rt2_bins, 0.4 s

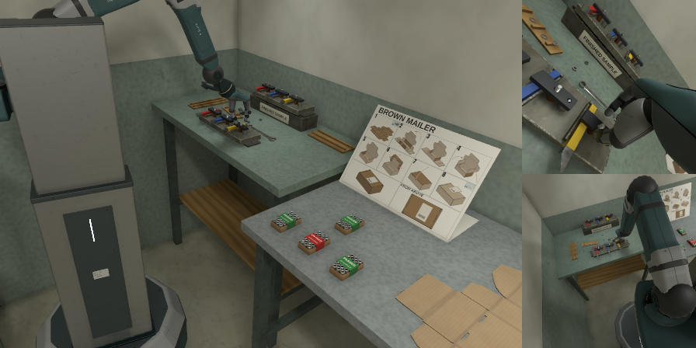R 150 -594 929, -7 -6 -100, 23 -97 5, 15, tips 15 25 124, 15 69 125, 7 42 72. Base. Camera -1227 -40 1536, 78 -37 -50, -41 -91 4

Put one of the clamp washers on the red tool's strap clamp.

0 181 107 136 118 122 142 214 128 128 128 128 128 128 128 129 129 128 128 128
